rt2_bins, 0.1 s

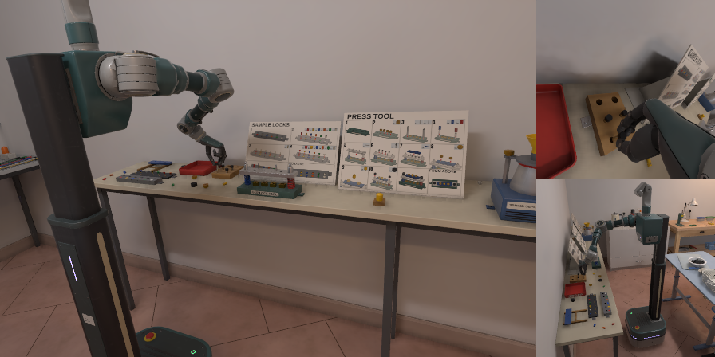R 598 -10 72, 1 -1 -100, 64 -77 1, 8, tips 15 33 124, 24 55 126, 7 57 125, -10 40 59, -21 39 54. Base. Camera -623 -864 457, 85 42 -31, 42 -91 -8

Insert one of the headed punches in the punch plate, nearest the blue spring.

0 125 121 144 128 128 139 255 129 129 128 128 128 128 128 128 128 128 128 127 128 128 128 128 128 128
